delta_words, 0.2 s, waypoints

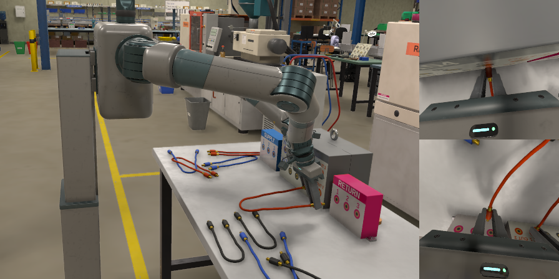R 387 618 1358, 33 94 10, -29 0 96, 17. L 403 636 1562, 33 94 11, 30 1 -96, 17. Base. Camera 1544, 1 28 96, 100 -3 0

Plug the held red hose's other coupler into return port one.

R left 1 up 1 tipaway 0 close 17 L left 2 down 1 near 1 tipright 1 close 17 B500500500
